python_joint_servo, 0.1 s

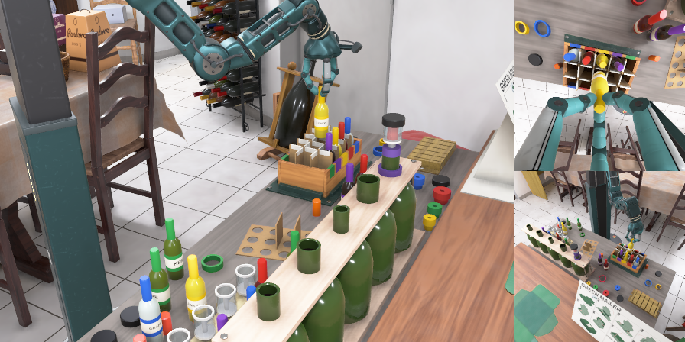R joints 11 30 91 14 -83 160, 585 -70 261, 0 -1 -100, -98 -21 0, 11, tips 0 -14 151, 12 7 151, -12 7 151. Torso joints 751. Base. Camera -242 -1294 751, 41 80 -44, 88 -47 -4
arm.servo_j([0.188, 0.525, 1.586, 0.249, -1.457, 2.797])
arm.gripper.move(0.011)
arm.move_thumb(0.000, -0.014, 0.151)
arm.move_index(0.012, 0.007, 0.151)
arm.move_middle(-0.012, 0.007, 0.151)
torso.move(0.751)
base.move(0.000, 0.000, 0.000)

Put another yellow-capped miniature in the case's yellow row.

arm.servo_j([0.189, 0.524, 1.592, 0.250, -1.460, 2.797])
arm.gripper.move(0.009)
arm.move_thumb(0.000, 0.007, 0.139)
arm.move_index(-0.014, -0.008, 0.133)
arm.move_middle(0.014, -0.008, 0.133)
